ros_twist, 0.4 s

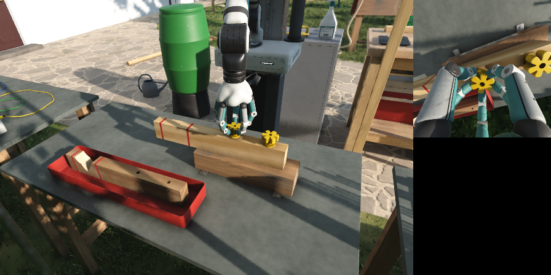R 569 154 176, 0 0 -100, 96 28 0, 41, tips 0 -29 146, 24 -7 145, 17 21 146, -17 23 146, -28 -8 146. Base. Camera 1178 403 584, -72 -41 -56, -46 89 -6

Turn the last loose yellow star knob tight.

twist: {linear: {x: 0.002, y: 0.001, z: 0.000}, angular: {x: 0.00, y: -0.01, z: -1.99}}
gripper: {position: 0.026}
thumb: {thumb_x: 0.000, thumb_y: 0.000, thumb_z: 0.000}
index: {index_x: 0.003, index_y: 0.000, index_z: 0.003}
middle: {middle_x: -0.004, middle_y: 0.003, middle_z: 0.000}
ring: {ring_x: 0.000, ring_y: 0.000, ring_z: 0.000}
little: {little_x: 0.000, little_y: 0.000, little_z: 0.000}
cmd_vel: {linear: {x: 0.000, y: 0.000}, angular: {z: 0.000}}
